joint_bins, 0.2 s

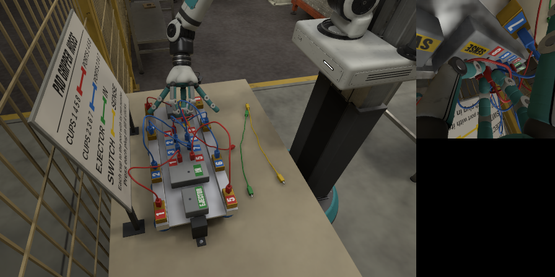R joints 7 44 104 60 48 -136, 610 95 134, 12 64 -76, 12 75 65, 15, tips 0 -14 146, 111 -36 131, 11 12 147, -11 12 147, -110 -35 132. Torso joints 806. Base. Camera 675 710 668, -16 -67 -73, -97 22 1

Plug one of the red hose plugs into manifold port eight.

123 129 128 130 125 131 36 128 128 128 128 128 128 128 128 128 129 128 128 128 128 128 128 128 128 128
